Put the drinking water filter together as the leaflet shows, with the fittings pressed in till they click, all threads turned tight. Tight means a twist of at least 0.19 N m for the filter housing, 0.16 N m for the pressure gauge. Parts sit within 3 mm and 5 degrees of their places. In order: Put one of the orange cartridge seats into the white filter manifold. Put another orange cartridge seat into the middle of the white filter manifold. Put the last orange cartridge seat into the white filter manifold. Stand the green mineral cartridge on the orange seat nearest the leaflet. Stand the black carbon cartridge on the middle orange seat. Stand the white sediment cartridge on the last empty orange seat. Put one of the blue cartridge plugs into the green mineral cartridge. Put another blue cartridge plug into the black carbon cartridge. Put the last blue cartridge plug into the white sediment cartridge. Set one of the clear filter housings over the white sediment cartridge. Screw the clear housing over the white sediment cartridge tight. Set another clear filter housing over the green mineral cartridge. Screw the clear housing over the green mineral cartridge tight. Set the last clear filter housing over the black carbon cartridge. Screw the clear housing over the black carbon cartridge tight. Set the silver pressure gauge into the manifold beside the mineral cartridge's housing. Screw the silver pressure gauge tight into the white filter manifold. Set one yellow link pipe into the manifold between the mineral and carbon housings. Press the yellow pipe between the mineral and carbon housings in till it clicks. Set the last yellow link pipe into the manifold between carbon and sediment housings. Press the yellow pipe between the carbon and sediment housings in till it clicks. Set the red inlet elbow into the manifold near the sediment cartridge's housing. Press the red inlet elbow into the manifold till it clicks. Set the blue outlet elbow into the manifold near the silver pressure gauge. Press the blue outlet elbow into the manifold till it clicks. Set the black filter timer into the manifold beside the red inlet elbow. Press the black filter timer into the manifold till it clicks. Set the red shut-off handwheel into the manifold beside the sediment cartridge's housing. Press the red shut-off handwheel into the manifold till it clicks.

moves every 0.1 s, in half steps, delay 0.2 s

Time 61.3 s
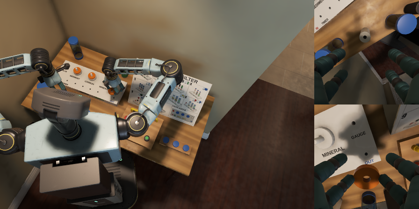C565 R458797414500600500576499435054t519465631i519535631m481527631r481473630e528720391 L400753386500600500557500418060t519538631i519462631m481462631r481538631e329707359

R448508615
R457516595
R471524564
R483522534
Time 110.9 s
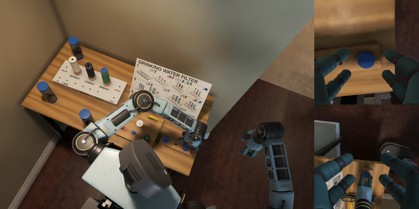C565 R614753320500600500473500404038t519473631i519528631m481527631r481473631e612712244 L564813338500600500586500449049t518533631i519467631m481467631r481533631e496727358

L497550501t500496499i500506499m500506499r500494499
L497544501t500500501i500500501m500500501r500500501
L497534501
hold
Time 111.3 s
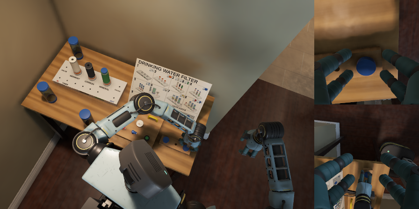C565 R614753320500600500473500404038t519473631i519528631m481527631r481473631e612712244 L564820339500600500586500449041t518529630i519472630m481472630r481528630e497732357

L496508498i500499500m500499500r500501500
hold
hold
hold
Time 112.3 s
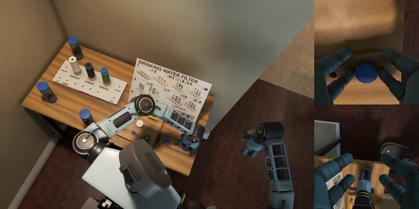C565 R614753320500600500473500404038t519473631i519528631m481527631r481473631e612712244 L564822339500600500586500449044t518531631i519470631m481475631r481525631e497733356

hold
Lm500506498
hold
hold
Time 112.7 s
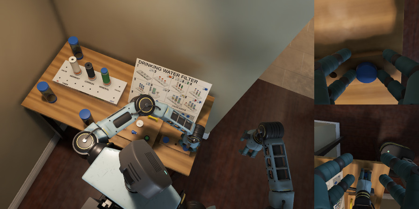C565 R614753320500600500473500404038t519473631i519528631m481527631r481473631e612712244 L564822339500600500586500449044t518531631i519470631m481477631r481524631e497733356

L498480499
L497458501
L491426505
L479406513
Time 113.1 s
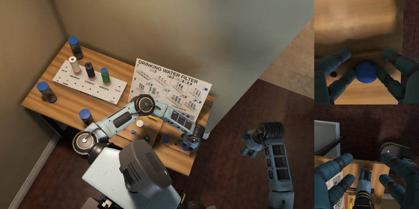C565 R614753320500600500473500404038t519473631i519528631m481527631r481473631e612712244 L564819339500600500586500449044t518531631i519470631m481477630r481524631e497732357

L453408534
L424420555
L401440573
L387454580
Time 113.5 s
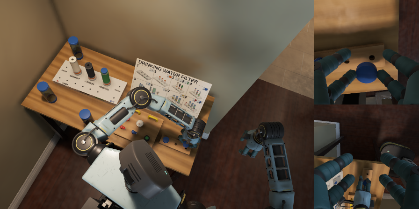C565 R614753320500600500473500404038t519473631i519528631m481527631r481473631e612712244 L557805345501600500586500449044t518531631i519470631m481477630r481524631e490722363

L383464585e385460555
L380468586e383464545
L380470586
L380470586
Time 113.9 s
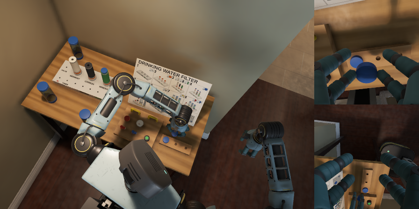C565 R614753320500600500473500404038t519473631i519528631m481527631r481473631e612712244 L541800357501600500586499449044t518531631i519470631m481477630r481524631e472715373

L380470586
L380470586
L380470588
L380470586e377496493
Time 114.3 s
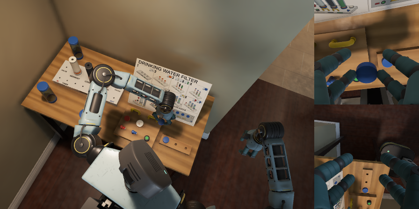C565 R614753320500600500473500404038t519473631i519528631m481527631r481473631e612712244 L520794372501600500586499449044t518531631i519470631m481477630r481524631e451712378

L380470586e383500484
L380470586e389504479
L380470586e394512474
L380470586e406512470
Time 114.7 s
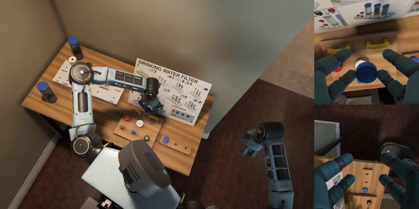C565 R614753320500600500473500404038t519473631i519528631m481527631r481473631e612713244 L504790385501600500586499449044t518531631i519470631m481477630r481524631e431712376

L380470586e411522468
L380470586e420530468
L379472585
L378472587
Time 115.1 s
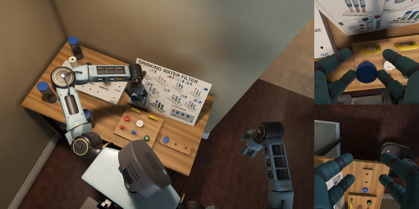C565 R614753320500600500473500404038t519473631i519528631m481527631r481473631e612713244 L486785399501600500586499449044t518531631i519470631m481477630r481524631e415715371

L380472588
L380470588
L380470586
L380470586
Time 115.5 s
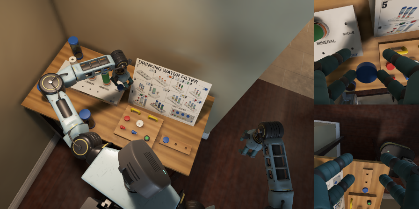C565 R614753320500600500473500404038t519473631i519528631m481527631r481473631e612713244 L467780413501600500586499449044t518531631i519470631m481477630r481524631e406719366

L380470586
L380468586
L381470584e512490507
L381470584e525484517
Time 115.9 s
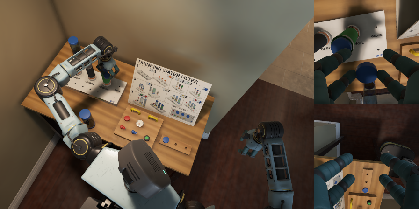C565 R614753320500600500473500404038t519473631i519528631m481527631r481473631e612713244 L448775427501600499586499449044t518531631i519470631m481477630r481524631e404720365

L384476583e537482525
L390484579
L419508557
L452530531
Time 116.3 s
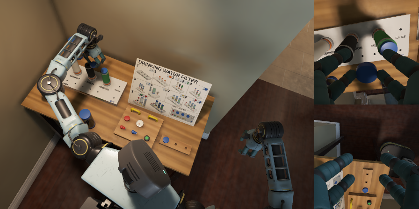C565 R614753320500600500473500404038t519473631i519528631m481527631r481473631e612712244 L428771442501600499586498449044t518531631i519470631m481477630r481524631e408718368

L479532513
hold
hold
hold
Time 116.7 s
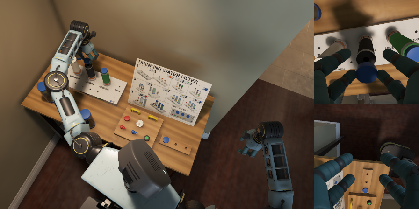C565 R614753320500600500473500404038t519473631i519528631m481527631r481473631e612712244 L424776446500600500586500449044t518531631i519470631m481477630r481524631e411719370

hold
hold
hold
L502498494
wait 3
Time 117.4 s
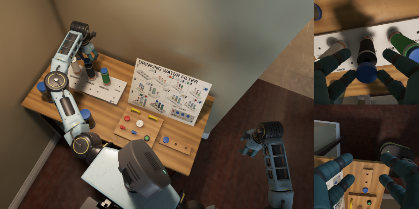C565 R614753320500600500473500404038t519473631i519528631m481527631r481473631e612712244 L424776445500600500586500449044t518531631i519470631m481477630r481524631e411719370

hold
L499514497
L499528497
L499536497499500497500
L499538497
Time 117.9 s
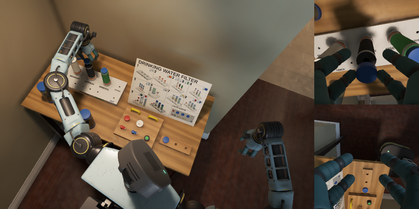C565 R614753320500600500473500404038t519473631i519528631m481527631r481473631e612712244 L424778445500600500586500449044t518531631i519470631m481477630r481524631e411720370

L499532497
L499528497
L500518496
hold
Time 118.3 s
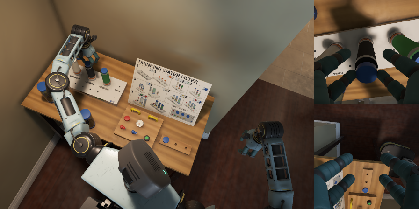C565 R614753320500600500473500404038t519473631i519528631m481527631r481473631e612712244 L424784445501600499586499449044t518531631i519470631m481477630r481524631e411722370

hold
hold
hold
Lm500503499r500497499
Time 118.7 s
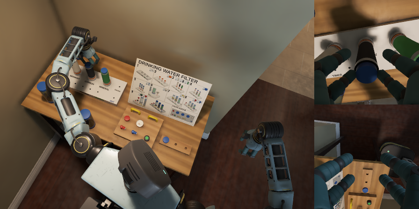C565 R614753320500600500473500404038t519473631i519528631m481527631r481473631e612712244 L424785445501600499586499449044t518531631i519470631m481476630r481524631e411722370

Lm500501500r500501500
Lt500502500i500498500m500498500r500502500
Lt500505500i500495500m500496500r500504500
Lt500503500i500497500m500496500r500504500
L501494498m500494500r500505500
L501476498m500495501r500506500
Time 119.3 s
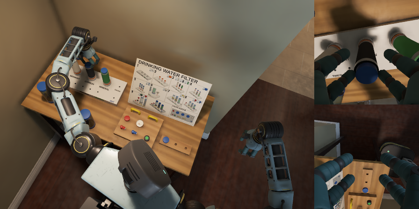C565 R614753320500600500473500404038t519473631i519528631m481527631r481473631e612712244 L424785445501600499586499449051t518534631i519467631m481473630r481528631e411722370

L504456495t500499500m500495501
L522430483
L545418467
L577430448
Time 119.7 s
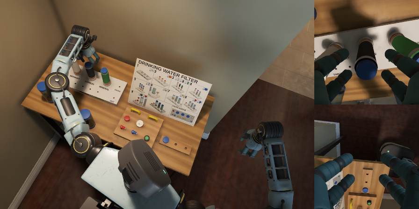C565 R614753320500600500473500404038t519473631i519528631m481527631r481473631e612712244 L425780445501600500586499449050t518533631i519467631m481468631r481532631e410721369

L599456432
L616478423e484490487
L622492420
L622498418
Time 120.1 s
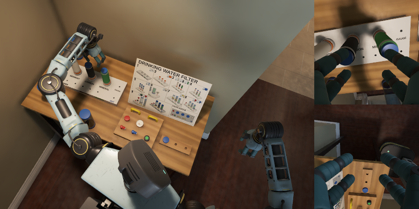C565 R614753320500600500473500404038t519473631i519528631m481527631r481473631e612712244 L439771436501600500586499449050t518533631i519467631m481467631r481533631e406719366

L623500416
L622500413498500499500
L620500412
L619500410e533482519
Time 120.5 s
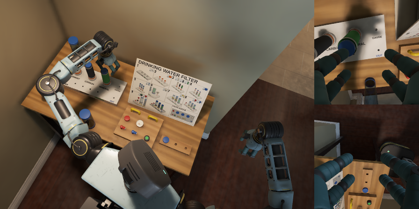C565 R614753320500600500473500404038t519473631i519528631m481527631r481473631e612713244 L458770423500600500586500449050t518533631i519467631m481467631r481533631e406718366

L618500407e538474518
L616500406
L614500403
L611500400
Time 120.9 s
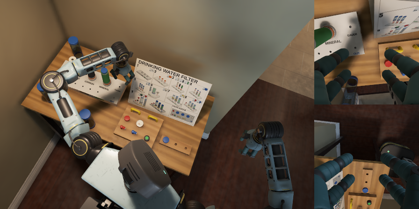C565 R614753320500600500473500404038t519473631i519528631m481527631r481473631e612713244 L477770409500600500586500449050t518533631i519467631m481467631r481533631e412714369

L610502397
L606502395e573472523
L604502395e581468520
L603500392498500499500
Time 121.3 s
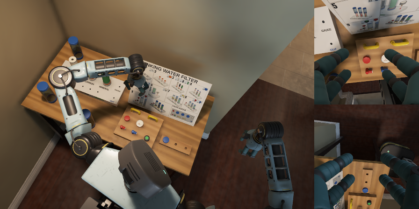C565 R614753320500600500473500404038t519473631i519528631m481527631r481473631e612713244 L495771393500600500586500449050t518533631i519467631m481467631r481533631e421710372

L601500391
L600504389
L598512390
L595528391
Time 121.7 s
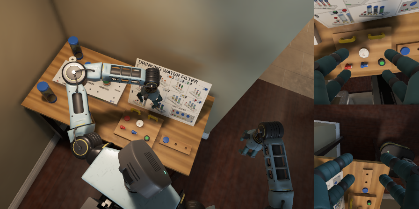C565 R614753320500600500473500404038t519473631i519528631m481527631r481473631e612713244 L514771374500600500586501449050t518533631i519467631m481467631r481533631e436705375

L593542394e615494497
L585566404
L574586414
L558610431
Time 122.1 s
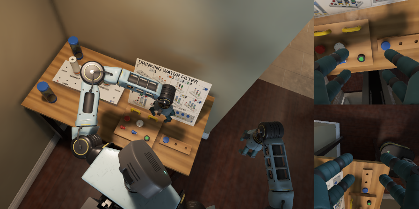C565 R614753320500600500473500404038t519473631i519528631m481527631r481473631e612713244 L528778358499600500586501449050t518533631i519467631m481467631r481533631e454704375

L543626446
L528636466
L514636478
L506618487501498498500
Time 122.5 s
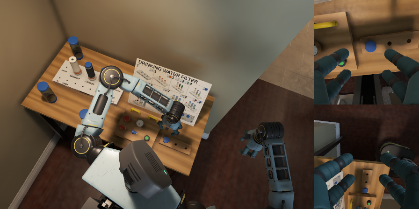C565 R614753320500600500473500404038t519473631i519528631m481527631r481473631e612713244 L535795351499600500586501449050t518533631i519467631m481467631r481533631e468711374

L501590494
L498556495
hold
hold
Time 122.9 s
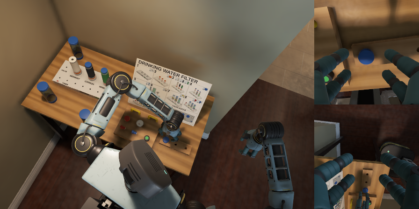C565 R614753320500600500473500404038t519473631i519528631m481527631r481473631e612713244 L536812349499600500587500450050t518533631i519467631m481467631r481533631e473720373

L498502499
hold
hold
L497512501t500498500i500503500m500503500r500497500
L498526504t500494499i500509499m500509499r500491499e510514498
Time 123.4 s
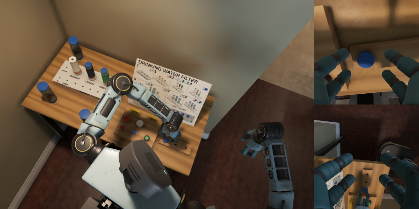C565 R614753320500600500473500404038t519473631i519528631m481527631r481473631e612713244 L536812349500600500587500450050t518533631i519467631m481467631r481533631e473720373

L498542504t500498500i500503500m500504500r500497500e512520497
L498550504t500493498i500510498m500510498r500490498
L497546501t500501500i500498500m500497500r500502500
L497534501
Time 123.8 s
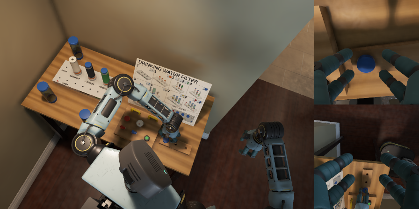C565 R614753320500600500473500404038t519473631i519528631m481527631r481473631e612712244 L536819350500600500587500450037t518527630i519474630m481475630r481526630e475723373

L498520499r500505501
hold
hold
hold
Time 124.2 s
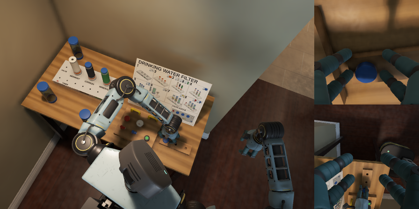C565 R614753320500600500473500404038t519473631i519528631m481527631r481473631e612713244 L536823350500600500587500450043t518530631i519471631m481470631r481529631e476726373

hold
hold
hold
L495500502r500501500
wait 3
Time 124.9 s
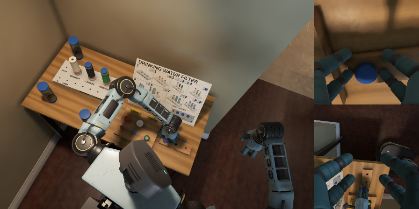C565 R614753320500600500473500404038t519473631i519528631m481527631r481473631e612713244 L536823350500600500587500450044t518530631i519470631m481470631r481530631e476726373

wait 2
Lm500504500r500501500
Lm500503501
Lm500507499
Lm500507499r500497501
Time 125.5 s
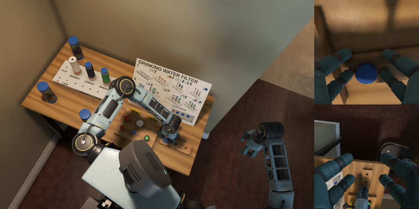C565 R614753320500600500473500404038t519473631i519528631m481527631r481473631e612713244 L536823350500600500587500450044t518530631i519470631m481472631r481531631e476726373

Lm500502499r500497501
Lm500503501
Lm500507498
Lm500507498
Lm500507498
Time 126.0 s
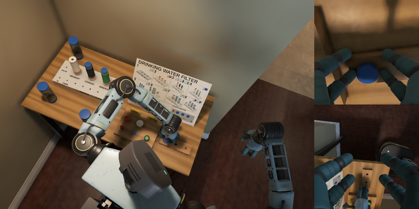C565 R614753320500600500473500404038t519473631i519528631m481527631r481473631e612713244 L536822350500600500587500450044t518530631i519470631m481476631r481530632e476726373

Lm500507498
hold
hold
L498484499r500498500
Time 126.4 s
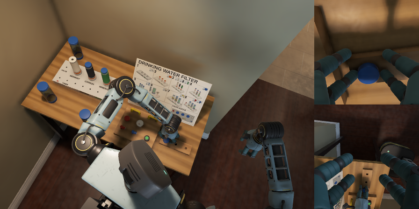C565 R614753320500600500473500404038t519473631i519528631m481527631r481473631e612713244 L536822350500600500587500450044t518530631i519470631m481480630r481530632e476726373

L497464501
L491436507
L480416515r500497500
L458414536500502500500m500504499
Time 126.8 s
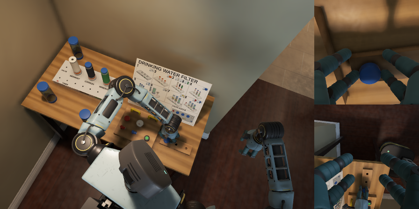C565 R615753320500600500473500404038t519473631i519528631m481527631r481473631e612713244 L536819350500600500587500450044t518530631i519470631m481482629r481530632e474723373

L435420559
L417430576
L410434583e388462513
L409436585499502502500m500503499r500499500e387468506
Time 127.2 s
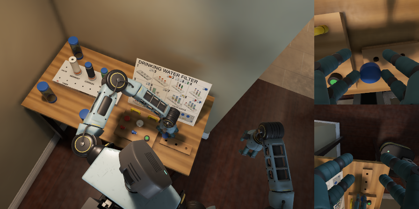C565 R614753320500600500473500404038t519473631i519528631m481527631r481473631e612713244 L530806357501600500586500449044t518530631i519470631m481484629r481530632e461715377

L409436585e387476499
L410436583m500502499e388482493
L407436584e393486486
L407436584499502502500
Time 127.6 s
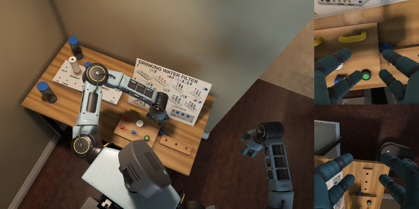C565 R614753320500600500473500404038t519473631i519528631m481527631r481473631e612713244 L515796371501600500586499449044t518530631i519470631m481487628r481528632e442711377

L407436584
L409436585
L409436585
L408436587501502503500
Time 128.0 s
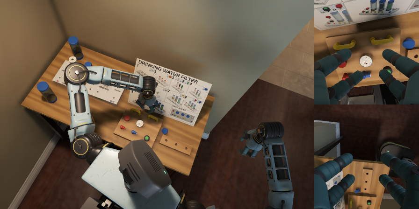C565 R614753320500600500473500404038t519473631i519528631m481527631r481473631e612713244 L501785384501600500585499448044t518530631i519470631m481488627r481528632e426710374

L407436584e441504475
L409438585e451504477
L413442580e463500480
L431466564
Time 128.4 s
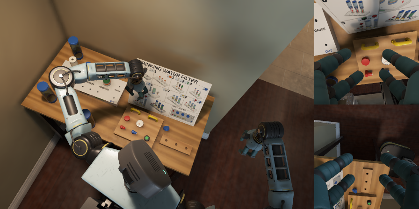C565 R614753320500600500473500404038t519473631i519528631m481527631r481473631e612712244 L487775398501600500585499447044t518530631i519470631m481488627r481528632e415711370

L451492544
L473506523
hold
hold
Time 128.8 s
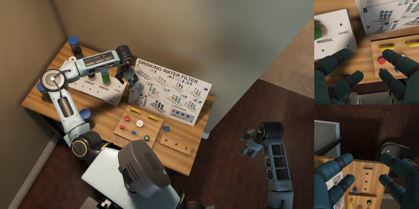C565 R614753320500600500473500404038t519473631i519528631m481527631r481473631e612713244 L477770408500600499585499447044t518530631i519470631m481488627r481528632e411712368

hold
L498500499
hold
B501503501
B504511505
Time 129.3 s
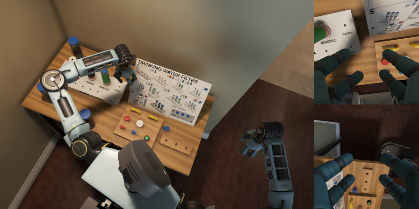C565 R614753320500600500473500404038t519473631i519528631m481527631r481473631e612713244 L476771409500600500585500447044t518530631i519470631m481488627r481528632e411712368

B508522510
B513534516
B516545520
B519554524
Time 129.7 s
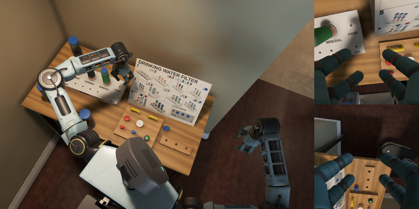C565 R608753329500600501476501403038t519473631i519528631m481527631r481473631e607712255 L467770415499600500586501449044t518530631i519470631m481488627r481528632e403712373

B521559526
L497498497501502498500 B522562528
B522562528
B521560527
